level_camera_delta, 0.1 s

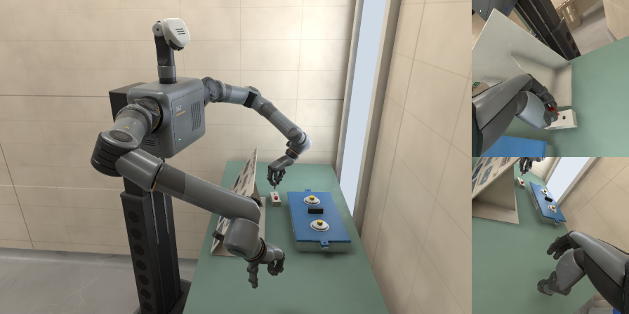R 71 671 706, 0 100 1, 72 -1 69, 58, tips 16 9 123, 27 83 125, 6 84 124, -13 40 66. L 171 721 1343, -7 100 -4, 91 8 41, 6, tips 17 -34 123, 24 -56 125, 6 -56 124, -13 -41 58. Base. Camera 810, 0 40 91, 100 1 0

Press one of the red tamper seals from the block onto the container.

R500500500500500500499t500500500i500500500m500500500r500500500 L500500500500500500494t503484495i499511495m500509495r500500500 B500500500
